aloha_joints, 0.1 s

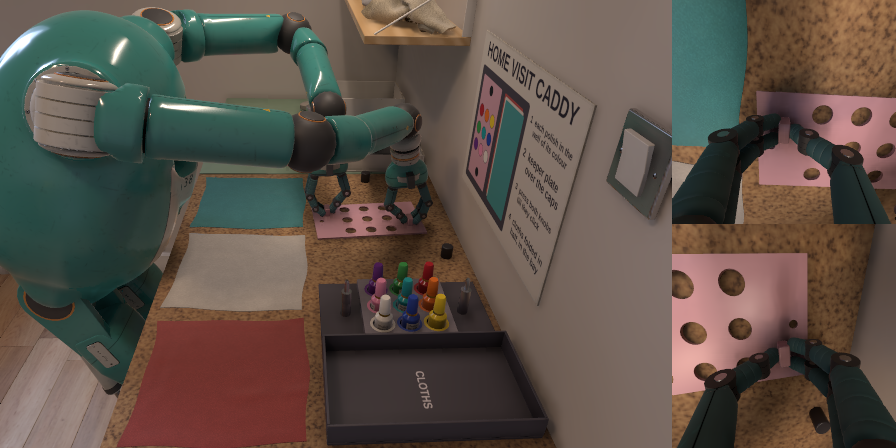R joints 98 13 -74 47 76 -73 51, 606 68 808, 16 7 -98, 98 6 17, 7, tips 0 -12 145, 12 12 146, -12 12 146. L joints 95 53 -88 112 -99 73 85, 423 114 806, 1 0 -100, 100 8 1, 7, tips 0 12 145, 12 -11 146, -12 -11 146. Torso joints 442. Base. Camera 360 -953 1411, 7 85 -52, 100 -6 3
[1.654, 0.930, -1.536, 1.958, -1.728, 1.271, 1.489, 0.05, 0.000, 0.012, 0.145, 0.012, -0.011, 0.146, -0.012, -0.011, 0.146, 1.704, 0.221, -1.296, 0.816, 1.324, -1.279, 0.896, 0.05, 0.000, -0.012, 0.145, 0.012, 0.012, 0.146, -0.012, 0.012, 0.146, 0.442, 0.000, 0.000, 0.000]

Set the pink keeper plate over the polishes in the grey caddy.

[1.671, 0.942, -1.523, 1.971, -1.706, 1.286, 1.489, 0.00, 0.000, -0.003, 0.138, 0.012, 0.001, 0.141, -0.012, 0.001, 0.141, 1.717, 0.238, -1.287, 0.845, 1.328, -1.300, 0.906, 0.00, 0.000, 0.002, 0.138, 0.012, -0.001, 0.141, -0.012, -0.001, 0.141, 0.442, 0.000, 0.000, 0.000]
